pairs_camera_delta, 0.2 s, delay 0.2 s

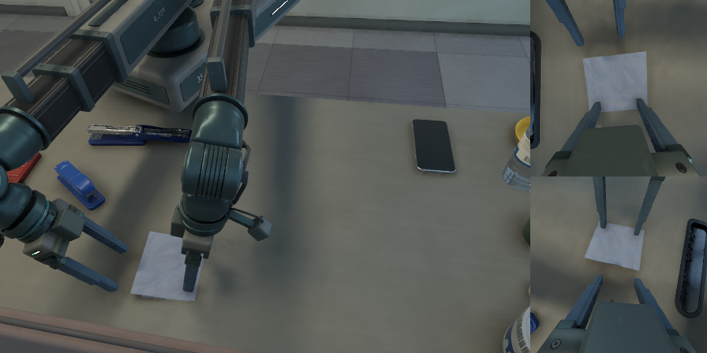R -243 144 643, 50 57 65, 2 74 -67, 58. L -117 144 656, -22 63 74, 9 -74 66, 65. Camera 592, -5 -67 -74

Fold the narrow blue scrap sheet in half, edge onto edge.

R: position x=-1 y=+1 z=-1 rotation rx=+0.2 ry=+0.4 rz=-0.3 | L: position x=+1 y=-1 z=+2 rotation rx=+0.0 ry=-1.9 rz=-2.3 grip=+1
